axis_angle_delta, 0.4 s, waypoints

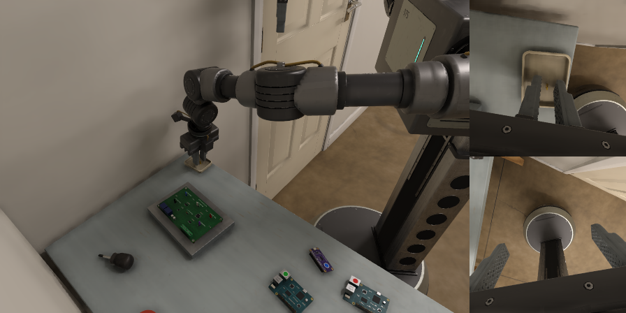R 449 -87 392, 0 0 -100, 0 -100 0, 110. L 675 95 24, 13 -12 -98, -65 -76 0, 18. Camera 480 798 680, 9 -74 -67, -99 -10 -2

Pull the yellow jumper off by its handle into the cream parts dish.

right position: 0.0 0.0 0.0
left position: -0.2 0.1 1.6
